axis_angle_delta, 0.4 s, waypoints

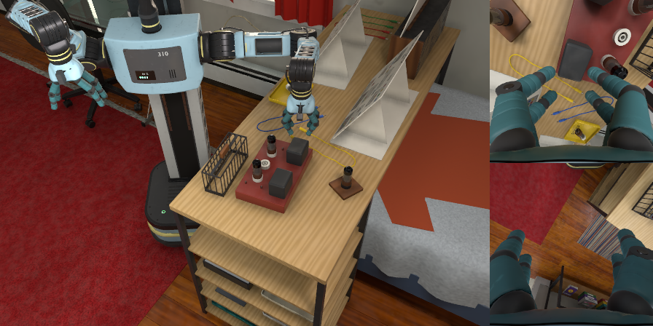R 460 -137 1197, 0 0 -100, 0 100 0, 112, tips 19 -66 131, 19 66 131, -19 66 131, -19 -66 131. L 397 486 982, 0 0 -100, -16 -99 0, 39, tips 18 28 131, 19 -28 131, -19 -28 131, -19 28 131. Base. Camera 1462 354 1969, -68 -3 -73, 2 100 -6

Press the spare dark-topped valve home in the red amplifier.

right position: -0.1 0.1 0.0; rotation: -0.99 -0.11 -0.04 0.1; index: 0.0 0.0 0.0; middle: 0.0 0.0 0.0
left position: 1.7 2.8 -0.5; rotation: 0.00 -0.01 1.00 8.6; gripper: 3.9; thumb: 0.0 0.0 0.0; index: 0.0 0.0 0.0; middle: 0.0 0.0 0.0; ring: 0.0 0.0 0.0
